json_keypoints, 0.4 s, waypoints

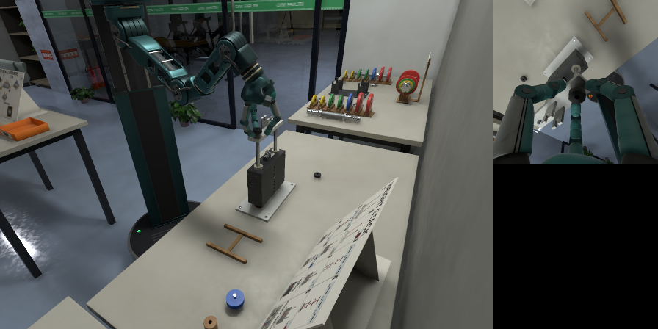R 605 246 301, -3 0 -100, -69 -72 2, 38, tips 0 -26 152, 23 13 152, -25 14 152. Base. Camera 1275 -117 636, -78 37 -51, 45 89 -4
{"arm": {"points": [608.6, 245.9, 421.0, 624.7, 266.8, 300.4, 584.8, 224.9, 301.7], "thumb": [0.0, -26.5, 151.9], "index": [23.0, 13.3, 152.1], "middle": [-24.9, 14.4, 152.2]}, "base": [0.0, 0.0, 0.000]}

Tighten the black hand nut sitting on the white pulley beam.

{"arm": {"points": [606.0, 259.8, 424.0, 625.4, 281.4, 304.0, 585.1, 239.2, 304.1], "thumb": [0.0, -26.6, 151.8], "index": [23.1, 13.4, 152.0], "middle": [-23.8, 13.9, 152.1]}}
